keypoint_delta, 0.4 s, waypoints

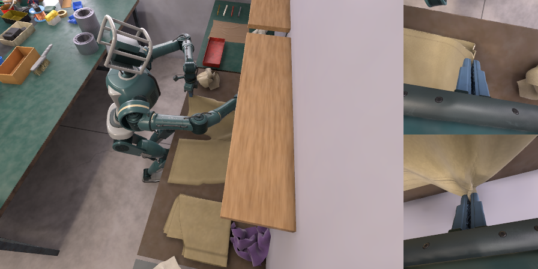R 350 1081 767, 66 73 -18, 26 1 97, 4. L -64 1030 927, 0 100 0, 26 0 97, 2. Base. Camera 1929, 0 85 53, 100 0 0

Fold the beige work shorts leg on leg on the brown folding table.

R498493494503497499502496490 L494469472499500494500500503 B500500500
